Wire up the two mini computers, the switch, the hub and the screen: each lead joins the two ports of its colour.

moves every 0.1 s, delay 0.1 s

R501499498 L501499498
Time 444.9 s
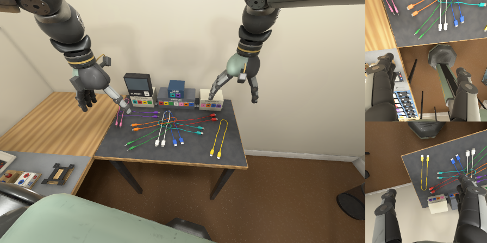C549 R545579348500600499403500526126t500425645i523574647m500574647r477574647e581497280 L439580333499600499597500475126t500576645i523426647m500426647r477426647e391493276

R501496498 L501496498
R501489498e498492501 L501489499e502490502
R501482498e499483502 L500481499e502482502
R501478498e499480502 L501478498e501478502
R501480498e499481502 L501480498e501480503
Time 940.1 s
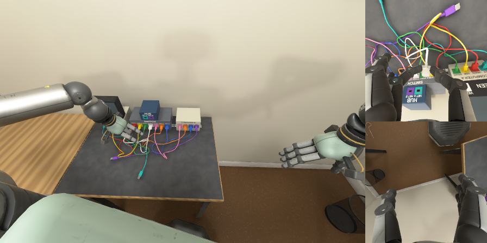C549 R604610298500600499403500525126t500425645i523574647m500574647r477574647e636517235 L428644355509596526404501529014t500517644i523422645m500485646r477422645e368556289

L461502515500484500500
L459502518
L464503525501499501500
L473504531
L486503530
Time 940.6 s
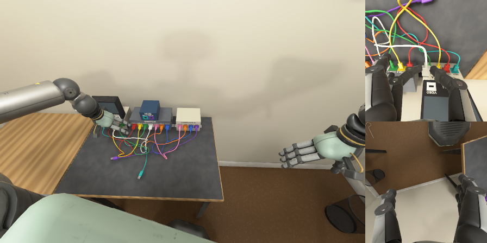C549 R605610298500600499403500525126t500425645i523574647m500574647r477574647e637517235 L408646367503596527400501508014t500517644i523422645m500485646r477422645e368556287

L495501524
L499500512
L500499503
hold
hold
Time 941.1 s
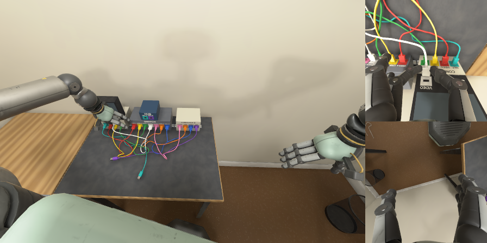C549 R604610298500600499403500525126t500425645i523574647m500574647r477574647e636517235 L405647376503596527400501509014t500517644i523422645m500485646r477422645e370557292

hold
hold
L501499499
hold
L501499498
hold
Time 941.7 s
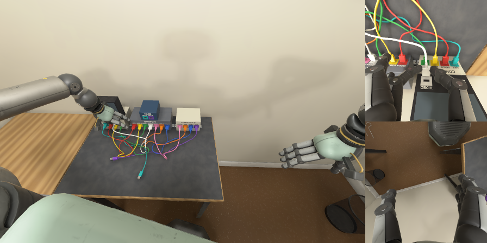C549 R604610298500600499403500525126t500425645i523574647m500574647r477574647e636517235 L406647376503596527400501509014t500517644i523422645m500485646r477422645e371557293

hold
hold
Re498500502 L499497506499501498500e505496508
L499496511498501497500
L499496511
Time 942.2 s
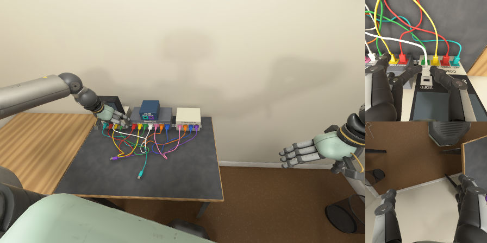C549 R604609298500600499403500525126t500425645i523574647m500574647r477574647e636516235 L406646378505596526400503509014t500517644i523422645m500485646r477422645e371556294

L500499506
L500499504
L500498503
hold
L501499502
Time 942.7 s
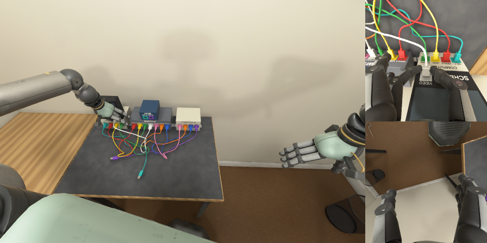C549 R604609298500600499403500525126t500425645i523574647m500574647r477574647e636516235 L405646381506597525401504509014t500516644i523422645m500485646r477422645e373555297

hold
hold
L501499503t500480491m500532484
L501500505502499500500t500478490m500534482
L501500505
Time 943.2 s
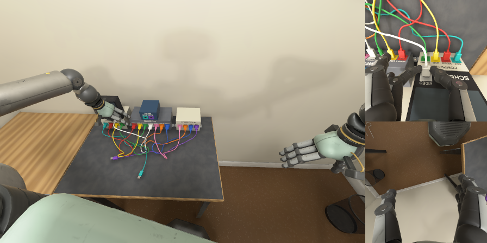C549 R605609298500600499403500525126t500425645i523574647m500574647r477574647e636516235 L406646381506597525400504509014t500516644i523422645m500485646r477422645e373555298

L501499506502500500500t500478489m500534481
L501499504
L500499501
L500498500
hold
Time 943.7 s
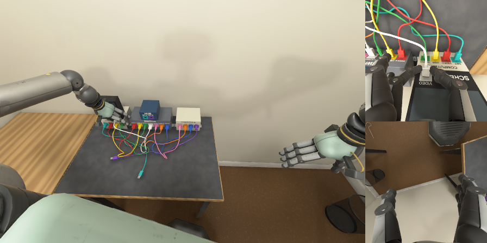C549 R605609299500600499403500525126t500425645i523574647m500574647r477574647e636516235 L405646381506596527400503509014t500516644i523422645m500485646r477422645e373555297

hold
L501498505499500500500t500475487m500539477
L501498509498500499500t500472485m500542473
L502497511t500472484m500543471
L502498510
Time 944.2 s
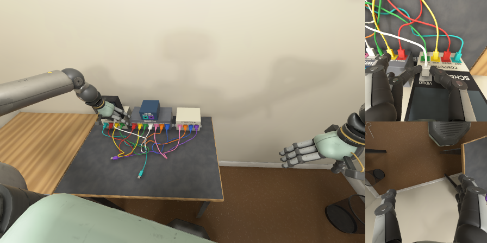C549 R605609299500600499403500525126t500425645i523574647m500574647r477574647e636516236 L405646382506597524400504509013t500516644i523422645m500485646r477422645e374555299

L501499505501500500500t500472484
L501499500
L501499499
hold
hold
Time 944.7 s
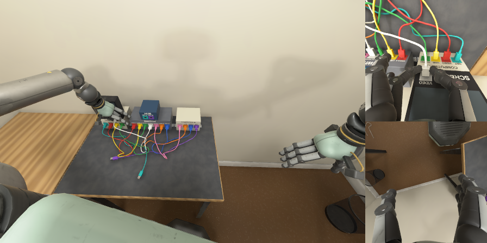C549 R605609298500600499403500525126t500425645i523574647m500574647r477574647e636516235 L405646381506597524400504509013t500515644i523422645m500485646r477422645e374555298

hold
L501499505501500499500t500470483m500546468
L501499510501501498500t500468481m500548465
L502498513
L502498513
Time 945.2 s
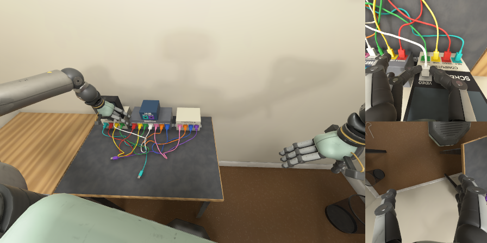C549 R605609299500600500403500525126t500425645i523574647m500574647r477574647e636516236 L405646383508597523401506510013t500515644i523422645m500485646r477422645e374555300

L502499507
L501499500
L501498499
hold
hold
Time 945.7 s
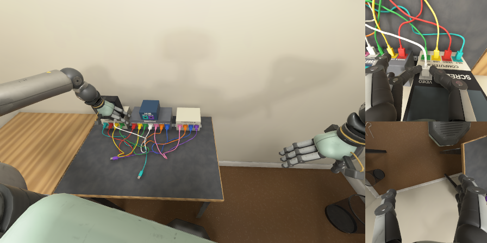C549 R605609298500600499403500525126t500425645i523574647m500574647r477574647e636516235 L405646382508597524401506509013t500515644i523422645m500485646r477422645e374555298

hold
Lt500475487m500539476
Lt500491497m500515495
L501499500t500501500m500500501
L501499500m500499500
Lt500500499
Lt500500499m500500499
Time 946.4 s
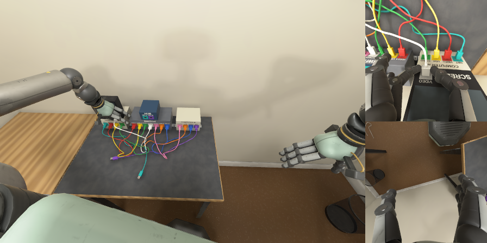C549 R605609298500600499403500525126t500425645i523574647m500574647r477574647e636516235 L405646382508597525401506510017t500518644i523422645m500483647r477422645e374555298

Lt500502499m500498499
Lt500503500m500497500
Lm500498500
hold
Li500491495m500499500r500491495
L500497499t500501501i500486492r500486492
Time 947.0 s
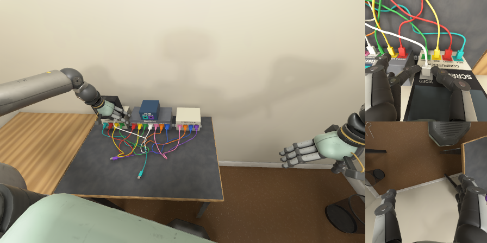C549 R604609298500600499403500525126t500425645i523574647m500574647r477574647e636516235 L406646382508597525401506510022t500520644i523422645m500480647r477422645e374555298

L501493497500501500500t500502501i500486492m500499500r500482488
L505487488500505500500i500488492r500487491
L509484479500511500500i500490493r500489492
L511490476499517500500i500492494
L512497478499522500500i500494496r500496496
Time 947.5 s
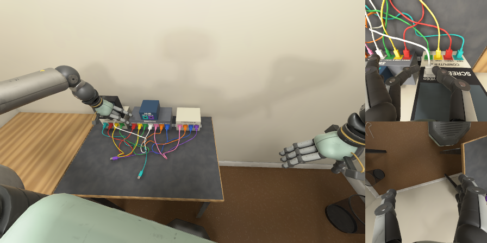C549 R604609298500600499403500525126t500425645i523574647m500574647r477574647e636516234 L407642378510597524402506518025t500522644i523405634m500479647r477402633e372555294

L513500481500524500500i500496497
L514500482500523501500
L513501483500523501500r500498499
L511502484500523500500i500499499r500499500
L510502484500524500500
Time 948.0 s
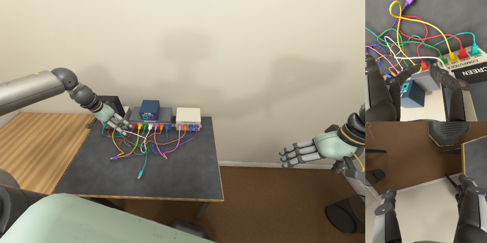C549 R605609298500600499403500525126t500425645i523574647m500574647r477574647e636516235 L414641368518597517418505558025t500522645i523399631m500479647r477398629e369555290

L511502484499524501500i500498498
L511503485500523501500
L510504486500523501500e502496504
L509504486500523501500
L510503487500523500500i500497497
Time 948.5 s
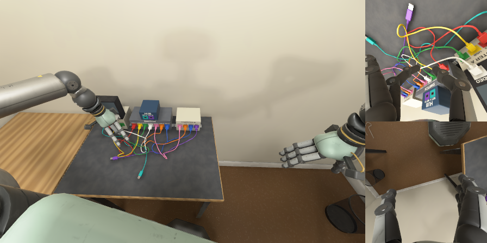C549 R605609298500600499403500525126t500425645i523574647m500574647r477574647e636516235 L420643359522597507452504588025t500522645i523399631m500479647r477398629e370554291

L510504486500523500500
L509503487500523501500
L509504487500523501500
L509504487501523501500
L510504487501523500500
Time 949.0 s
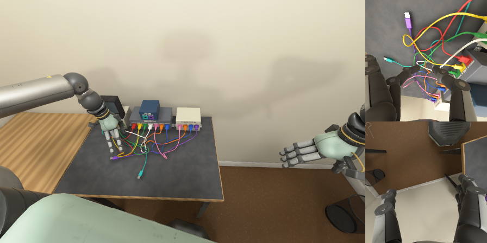C549 R605609298500600499403500525126t500425645i523574647m500574647r477574647e636516235 L425646353523597497495504600025t500522645i523399631m500479647r477398629e371554294

L510504487500523500500
L509504487500523501500
L509503487501523501500
L509503487501523500500
L509504487500523500500
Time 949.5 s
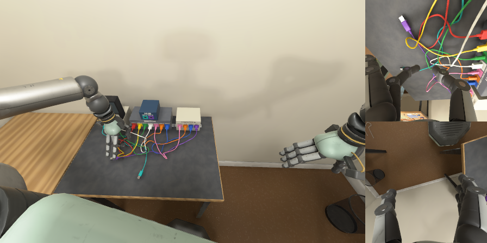C549 R604609298500600499403500525126t500425645i523574647m500574647r477574647e636516235 L430648346519598489539503592025t500522645i523399631m500479647r477398629e374554298

L510504486500524500500e508496512
L510504486501523500500
L510504487501523500500
L510505486500523500500
L509505486501523500500
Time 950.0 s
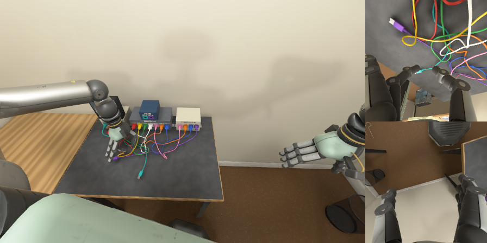C549 R604609298500600499403500525126t500425645i523574647m500574647r477574647e636516235 L435651339512598483575502566025t500522645i523399631m500479647r477398629e377554303

L509505486501523500500
L510505486501523500500
L511506485501523500500
L511507485500523500500
L511507485500523500500e512499514
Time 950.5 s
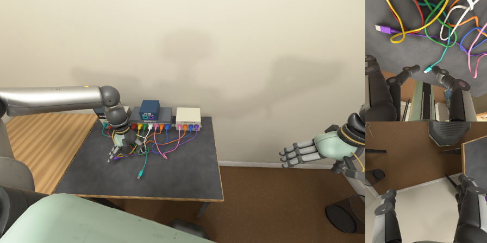C549 R604609298500600499403500525126t500425645i523574647m500574647r477574647e636516235 L440655331504598481596501527025t500522645i523399631m500479647r477398629e382554308

L511509484501523499500e512499512
Re501502502 L511511484501523499500
L511512483500524500500
L511513483500523500500e516504513
L511520484500518500500
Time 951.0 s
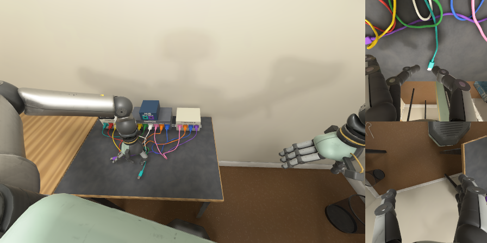C549 R604610298500600499403500525126t500425645i523574647m500574647r477574647e637517235 L447661323496598481598501482025t500522645i523399631m500479647r477398629e389556314

L510526485500513500500
L505518491500507499500
L501506496
L499500499501500500500
hold
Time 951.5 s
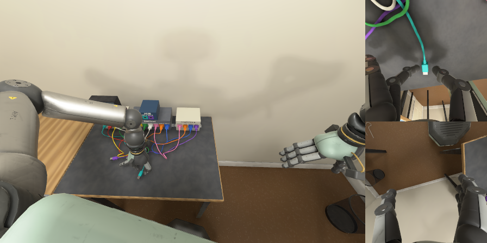C549 R604609298500600499403500525126t500425645i523574647m500574647r477574647e636517235 L450670317493598482592500461025t500522645i523399631m500479647r477398629e394560319

L500499499500500500500
L500500499t500499500i500498498m500501500
L498503499t500498500m500505499
L497506498500501500500t500499500m500501500
L498508498t500497499i500498498m500506498
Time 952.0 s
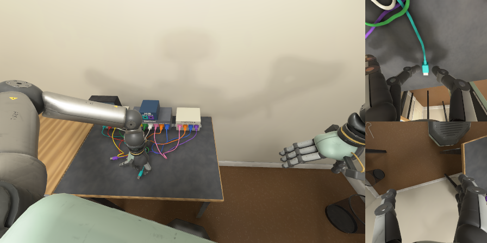C549 R604609298500600499403500525126t500425645i523574647m500574647r477574647e636517235 L450671317492598482592500461022t500521644i523400631m500482646r477398629e394560319

L499508499t500500501i500496497m500499500
hold
Lt500501501i500497498m500497501
hold
Lt500502501
L499502500t500499500m500501500
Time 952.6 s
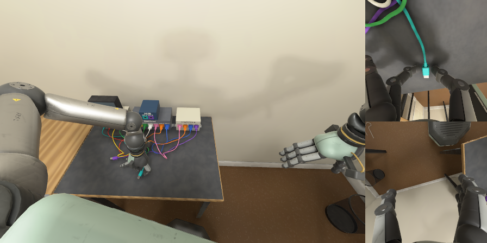C549 R604609298500600499403500525126t500425645i523574647m500574647r477574647e636517235 L450673317493598482592500460021t500520645i523397629m500481646r477398629e395562319

L499504500t500496500m500504500
L499506501
L499507501m500504500
L499507502t500496500m500504500
hold
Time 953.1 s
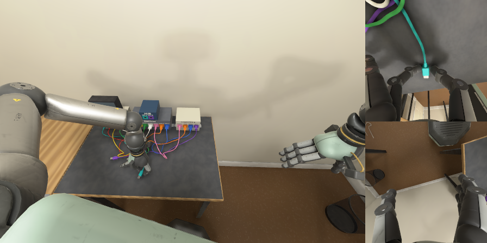C549 R604609299500600499403500525126t500425645i523574647m500574647r477574647e636517236 L450673318493598482592499460017t500518644i523398630m500483646r477398629e394562320

L498506503m500504501
L498504503t500497501m500504501
L499501502t500501500m500501500
L502491504501496501500t500493497i500501501m500510495r500501501
L506480507500491500500t500485493i500504503m500521488r500504504
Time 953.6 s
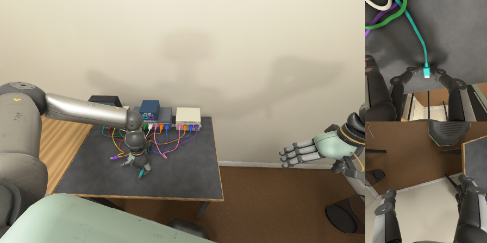C549 R604609298500600499403500525126t500425645i523574647m500574647r477574647e636517235 L450672318493598482592500461013t500517645i523398630m500487647r477398630e395562319

L511475510500478500500t500483492i500507506m500524487r500508506
L514476512500466500500t500489496i500507505m500514494r500507506e498490500
L515481513500461500500t500492497i500506505m500511496r500506505
L515485514500459500500t500490496i500507505m500515494r500507505
L514488513500459500500t500487495i500507504m500518492r500506504
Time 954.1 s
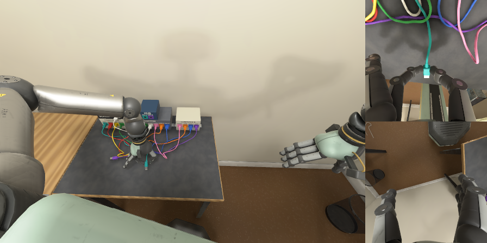C549 R604609298500600499403500525126t500425645i523574647m500574647r477574647e636517235 L457661325503598481599500515010t500516644i523406637m500488645r477406636e393557318

L513489513500460500500t500485494i500505503m500521489
L511489513500459499500t500484493i500505503m500524488r500504503
L510490513500460499500t500482492i500506503m500527486r500505503e494497495
L508490514500460499500r500503502
L506490515500459499500t500481491i500504502m500527485r500500499
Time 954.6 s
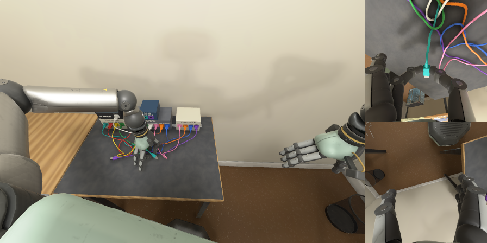C549 R604609298500600499403500525126t500425645i523574647m500574647r477574647e636517235 L464655333516598488560500580009t500515644i523416643m500488645r477414642e390557315

L504491515500460500500i500504502r500501500
L502491516500460500500
L500491516500460499500i500503501r500505502
L498491517500458499500
L495492517500459500500i500501500r500505502e501497501
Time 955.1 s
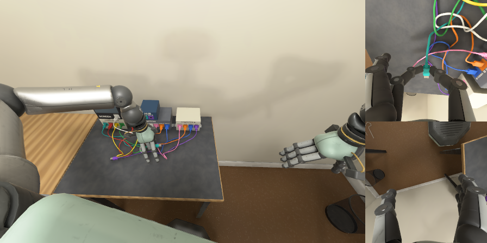C549 R604609298500600499403500525126t500425645i523574647m500574647r477574647e636517235 L466650342520598503487500599009t500515644i523422645m500488645r477418643e387558313

L493492516500459500500r500504502e502495502
L491492516500460500500
L488493516501460500500
L485493516501459500500
L482494517500459500500
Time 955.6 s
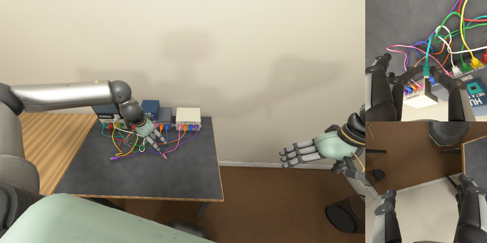C549 R604609298500600499403500525126t500425645i523574647m500574647r477574647e636517235 L461647352512598517421499561009t500515644i523422645m500488645r477422645e386557313

L479494520500463500500
L477495524501467500500e504495504
L478498530501480500500
L482501533
L488502530t500484493i500501500m500524488
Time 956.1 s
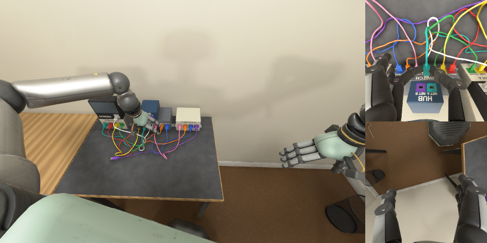C549 R604609298500600499403500525126t500425645i523574647m500574647r477574647e636517235 L449645367502598521401499512009t500515644i523422645m500488645r477422645e388555314

L495502523t500490496i500501501m500515493r500501500
L499500512t500492498m500511496
L500499502
Lt500492497m500512495r500499500
hold
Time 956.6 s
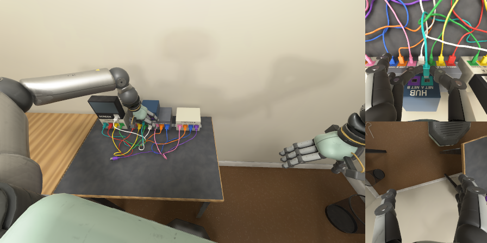C549 R604609298500600499403500525126t500425645i523574647m500574647r477574647e636517234 L447646375502598521401499512010t500515644i523423646m500487646r477424645e390556316

hold
hold
hold
hold
hold
L499499504502499498500
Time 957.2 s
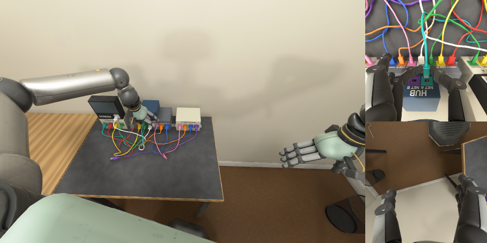C549 R604609298500600499403500525126t500425645i523574647m500574647r477574647e636517235 L447646375502598521401499512010t500515644i523423646m500487646r477422645e390556316

L498500509503498497500
L499500508502498498500
L500499506501499499500
L501499506
L500499506
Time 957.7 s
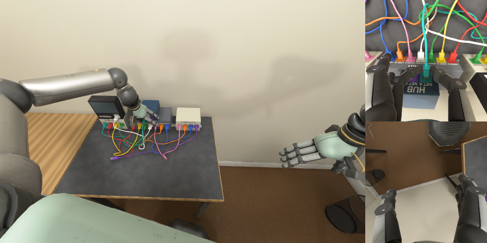C549 R604609298500600499403500525126t500425645i523574647m500574647r477574647e636517235 L447646379505597524401502510010t500515644i523423646m500487646r477422645e390557315

L500499504
Lt500490496i500499499m500516493
Lt500488495m500519491
Lt500486494m500522490
Lt500481491i500499499m500529484r500499499
L500499504502500499500t500472484i500498499m500541472r500498499
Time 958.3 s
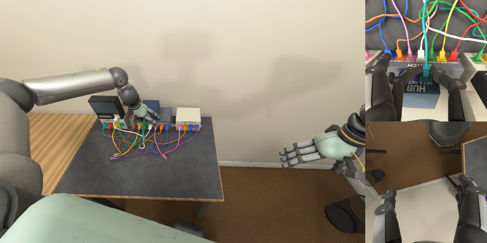C549 R604609298500600499403500525126t500425645i523574647m500574647r477574647e636517235 L447646380505597524401502510010t500515644i523422645m500488646r477422645e391557316

L500499507504500499500t500470482i500499500m500543468r500499499
L500498509504500499500t500469481m500544467
L500498511504500500500t500470482i500501501r500501500
L500499511
L501498511
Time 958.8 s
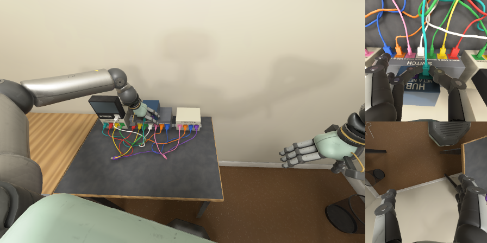C549 R605609299500600499403500525126t500425645i523574647m500574647r477574647e636517236 L447646383505596528401502511008t500513643i523421645m500488645r477422644e390557316

L501499512
L500499511
L500499505
L500499498
L500499498
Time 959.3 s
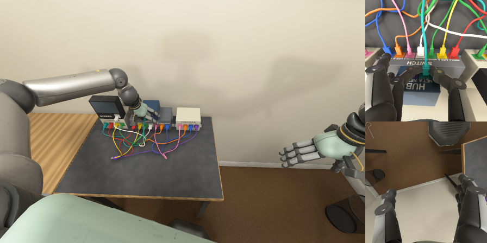C549 R605609299500600499403500525126t500425645i523574647m500574647r477574647e636517237 L447647383505596528401502511008t500513643i523422645m500488645r477422645e390558317

L500499498
hold
hold
L500499500t500477488m500536478
Lt500492497m500514495
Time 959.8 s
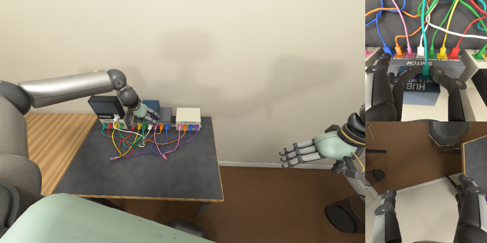C549 R604609298500600499403500525126t500425645i523574647m500574647r477574647e636517235 L447646382505596529401502510008t500513643i523422645m500488646r477422645e389557315

L500497500t500501500m500501500
L500494498m500499500
L499488488t500500499
L497484473500499499500t500500499m500500499
L493488456499498499500t500503500i500496498m500497500r500495498e480495481
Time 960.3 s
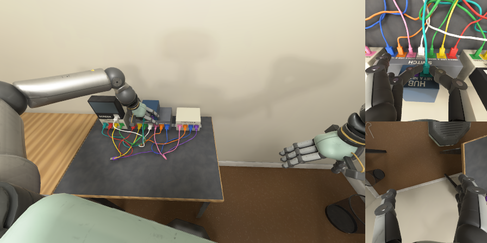C549 R604609298500600499403500525126t500425645i523574647m500574647r477574647e636517234 L447643378505595529401502510011t500515643i523422645m500486646r477422645e387557313

L490496446499494500500t500505501i500486492m500495500r500486493e479497479
L487502451498481501500i500485491r500483491e488501488
L485505462498467500500t500504501i500485490r500487491e498500498
L482508472497461500500i500488491r500489492e504495505
Re500500502 L479509478497459500500t500502501i500491493m500499501r500495496e507488507
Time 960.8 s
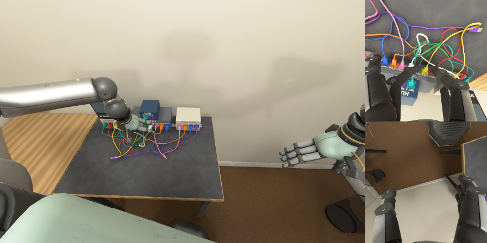C549 R605609298500600499403500525126t500425645i523574647m500574647r477574647e637517235 L440642355495596528403503474021t500520644i523406636m500482646r477405635e379555305

Re500501502 L478509483498460500500i500494495r500492493e508483508
L477509483498459499500r500496496e508485507
L476508484498459499500i500498498r500497497e502494502
L476509484498460499500r500497497e499502499
L474511483498460498500r500497498e493506493
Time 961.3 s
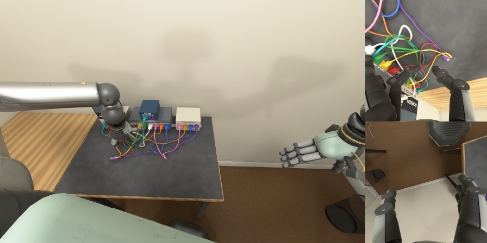C549 R604609298500600499403500525126t500425645i523574647m500574647r477574647e636517235 L427648346480597513448501414023t500521645i523398629m500481647r477401632e381549307

L472511482499461498500e488507487
L472511481499470499500r500497497
L475510483499479499500
L486505490500490499500
hold
